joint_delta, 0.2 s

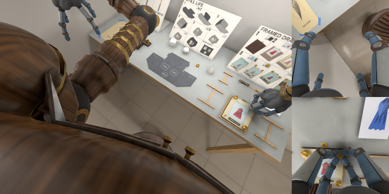R joints 70 52 -76 99 53 -106 163, 637 -468 35, 0 1 -100, -82 -58 0, 17, tips 0 -19 178, 19 0 178, 0 18 178, -18 0 179. L joints -2 80 67 106 -86 -115 -11, 501 639 317, 0 0 -100, 0 -100 0, 195, tips 0 110 179, 110 0 179, 0 -110 179, -110 0 179. Torso joints 320. Base. Camera 92 27 743, 38 20 -90, 45 -89 0

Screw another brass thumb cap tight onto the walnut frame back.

R502505496505502500476485t500505498i494500497m500493497r507500497 B500500500
